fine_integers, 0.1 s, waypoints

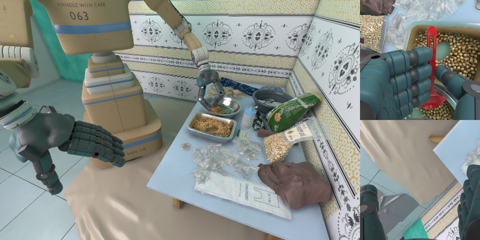R 697 -108 217, 9 35 -93, 0 94 35, 156, tips 0 -96 181, 43 93 184, 14 93 184, -14 93 184, -43 93 184. L 455 478 141, 61 5 -79, -49 -76 -43, 5, tips 0 40 181, 43 9 167, 14 9 167, -14 9 167, -43 9 167. Camera 1057 17 575, -74 32 -59, 40 92 -1
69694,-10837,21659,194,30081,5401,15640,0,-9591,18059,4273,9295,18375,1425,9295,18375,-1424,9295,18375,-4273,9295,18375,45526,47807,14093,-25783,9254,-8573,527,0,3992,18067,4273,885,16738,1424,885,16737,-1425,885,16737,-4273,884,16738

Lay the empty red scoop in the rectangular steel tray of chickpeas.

69713,-10860,21615,245,30061,5334,15640,0,-9581,18064,4273,9281,18406,1424,9284,18368,-1424,9284,18368,-4273,9284,18368,46504,47165,13008,-28054,6112,-7596,0,0,3611,18054,4273,980,16610,1424,961,16674,-1424,961,16674,-4273,981,16609
